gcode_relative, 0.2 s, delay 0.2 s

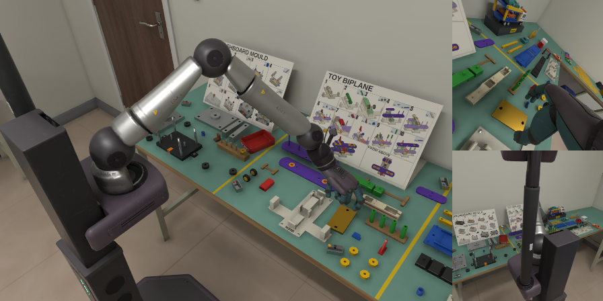R 517 -439 92, 0 -1 -100, 12 -99 0, 71, tips 15 4 125, 23 90 125, 6 90 125, -10 40 66, -21 39 60. Base. Camera -243 -769 941, 53 57 -63, 69 -72 -8

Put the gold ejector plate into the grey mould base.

G91 G1 X-0.3 Y0.1 Z-0.1 A0.0 B0.0 C0.0 S70.3
